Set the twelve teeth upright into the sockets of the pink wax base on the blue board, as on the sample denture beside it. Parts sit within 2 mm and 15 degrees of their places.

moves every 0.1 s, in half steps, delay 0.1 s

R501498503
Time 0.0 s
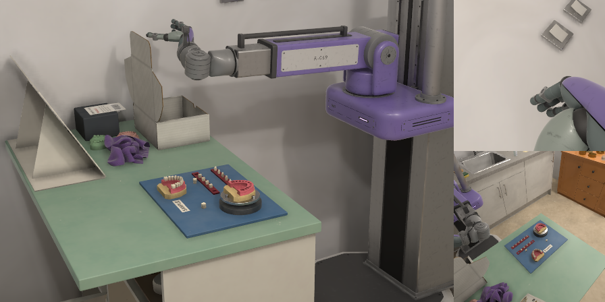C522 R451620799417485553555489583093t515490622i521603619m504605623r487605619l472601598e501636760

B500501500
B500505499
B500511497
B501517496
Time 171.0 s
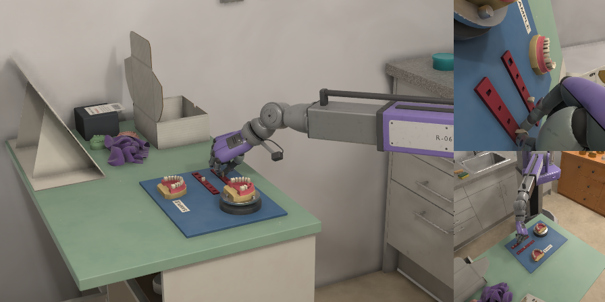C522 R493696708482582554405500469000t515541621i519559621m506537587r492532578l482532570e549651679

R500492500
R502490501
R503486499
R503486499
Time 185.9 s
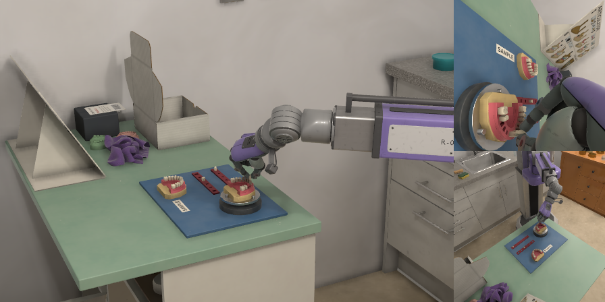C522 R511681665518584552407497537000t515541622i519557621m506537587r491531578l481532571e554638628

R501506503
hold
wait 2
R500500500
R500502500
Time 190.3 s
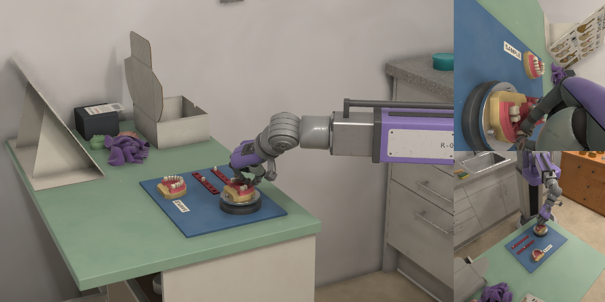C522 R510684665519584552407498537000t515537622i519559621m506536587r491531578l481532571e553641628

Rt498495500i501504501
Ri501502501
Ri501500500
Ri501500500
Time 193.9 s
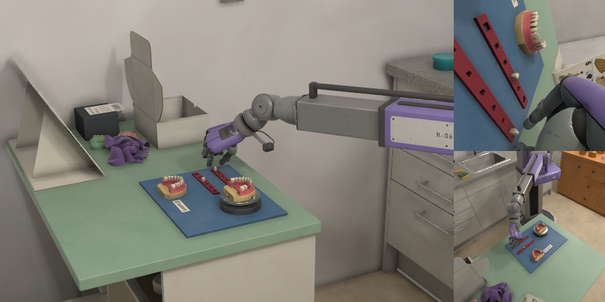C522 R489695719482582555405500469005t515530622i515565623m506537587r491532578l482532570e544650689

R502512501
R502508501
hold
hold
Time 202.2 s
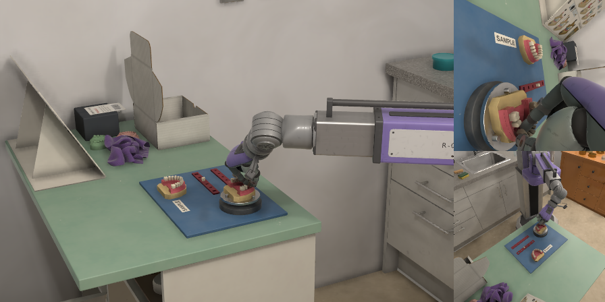C522 R510684663532585542419501559000t515541622i519559621m506537587r491532578l482532570e543640625

Rt500496500
Rt500495500i500502500
Rt499495501i501503501
Rt498495500i501504501
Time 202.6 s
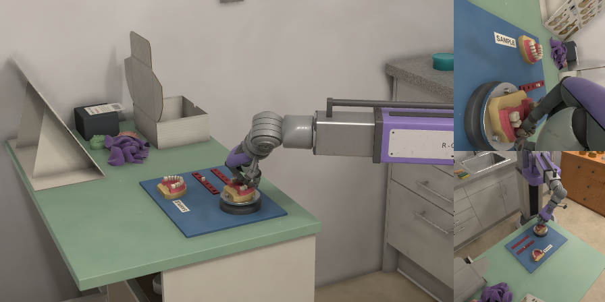C522 R510684663532585542419501559000t515534622i518562622m506537587r491532578l482532570e543640625

Ri501502501
Ri501502501
hold
Ri501502500
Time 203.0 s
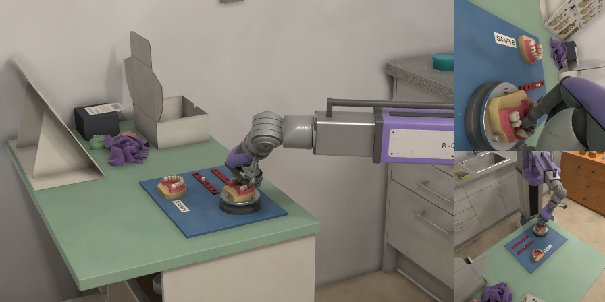C522 R510684663532585542419501559005t513531622i519565623m506537587r491532578l482532570e543640625

Ri501502500
Ri501502500
Ri501500500
R500492500t502499500i495501500
R500482500i495500500
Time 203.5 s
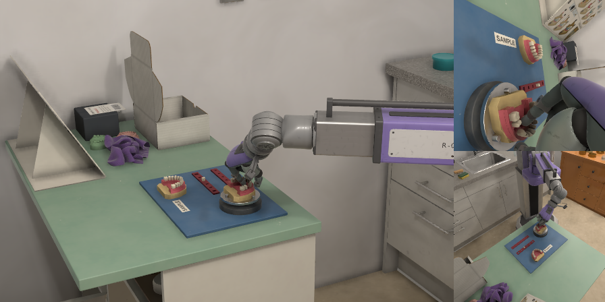C522 R510684663532585542419501559006t513531622i521567623m506537587r491532578l482532570e543639625

R499474504500498500500i495499499
R497470509501492498500t501503500i499498500
R490474518503484499500t500508498i500494499m500498497r500499497l501500498
R483482526502476501500t500499500i500499500m500499500r500500499l500501501
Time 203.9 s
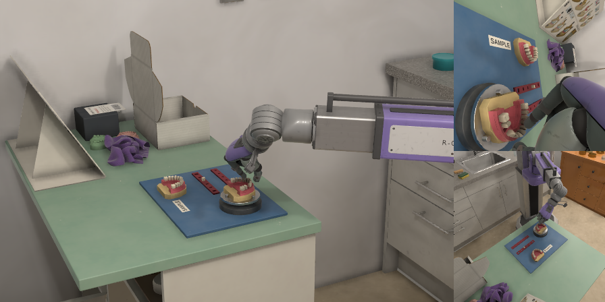C522 R509679665531585543417502556005t515532622i515566623m506537587r491532578l482532570e544635627

R477488536502472501500t500500499
R472494545502468501500t500503499i500497499m500500499r500499498l500500499
R465498551502464501500t500498501i500501500m500501501r500499500l500500501
R461500556502462501500t500500501i500501500m500501500
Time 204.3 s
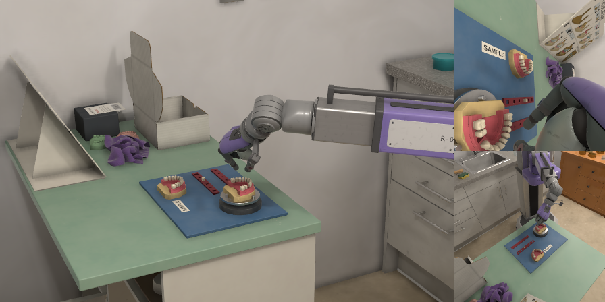C522 R504677671523584549409501541001t515534621i516564622m506536586r491532578l482532570e544634633

R460502560502462501500t500503499i500497500m500499498r500499497l501500499
R459504562502462501500t501507498i501494499m500498496r500499496l502499496
R460508560502462501500i501494499m500498496r500499496
R460510560501462503500t499494502i499504501m500501503r500501502l500501502
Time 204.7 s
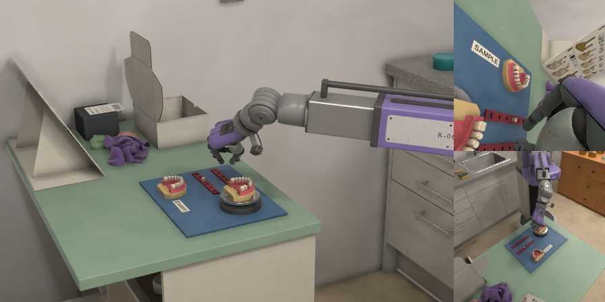C522 R494678685508583555401501512000t516538620i516559622m506535583r492530575l483531567e542635651

R463514559503462503500t499492502i499506501l500501502
R463516557503462503500l500501502
R468522550501466503500l500501502
R475528542501470503500
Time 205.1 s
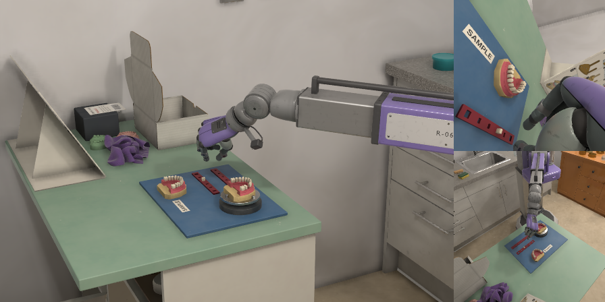C522 R486681695494582556401501488003t515532622i515564622m506536587r492531578l482532568e540638663

R483534532502474501500l500500502
R488540521502480501500
R494540511500488500500
R499532504
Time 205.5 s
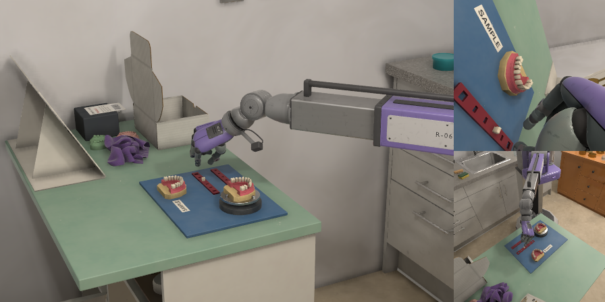C522 R481688702483582555405500470005t515531622i515565623m506536587r492531578l482532570e538644674

R502520501
R501508498
hold
hold
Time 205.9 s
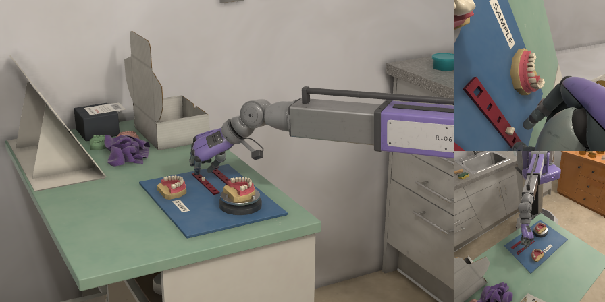C522 R481693703482582554405500468005t515531622i515565623m506536587r492531578l482532570e538648675

hold
R503504499
R503512499
R503516499
R503516499
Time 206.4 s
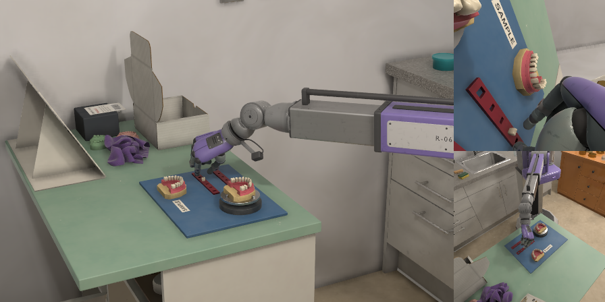C522 R481694703482582554405500468005t515531622i515565623m506536587r492531578l482532570e538649675

R502512501
R500508500
hold
hold
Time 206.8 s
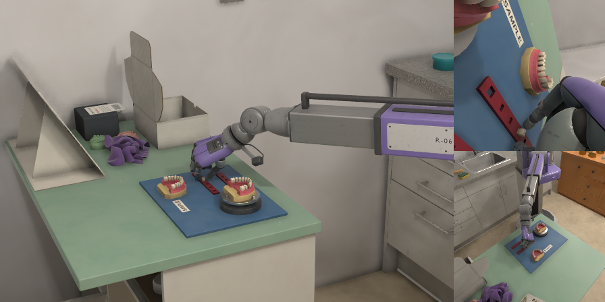C522 R481697702482582554405500468005t515531622i515565623m506536587r492531578l482532570e538652675

hold
Rt500504500i501496499
hold
Rt500504500i501496499
Rt501505500i502496499
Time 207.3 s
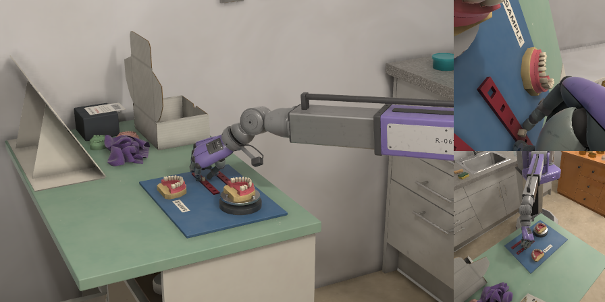C522 R481697702482582554405500468000t515534622i516561622m506536587r492531578l482532570e538652675

Rt501505500i501496499
Rt501505500i501496499
Rt501506499i501496499
Rt501507498i501496499
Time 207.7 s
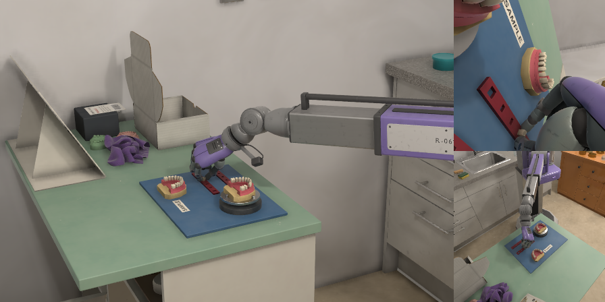C522 R481697702482582554405500468000t516538622i517558621m506536587r492531578l482532570e538652675

Rt501508498
Rt500508498
Rt500508498
hold
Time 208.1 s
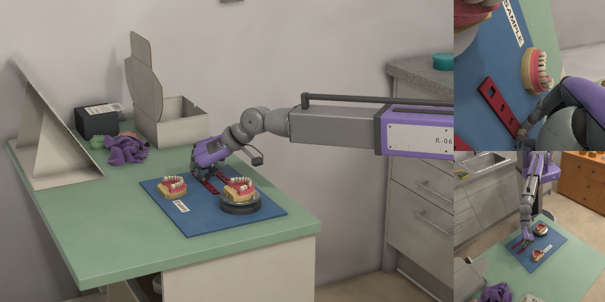C522 R481697703482582554405500468000t516539622i518559621m506536587r492531578l482532570e538652675

hold
hold
R502496501
hold
R503494499
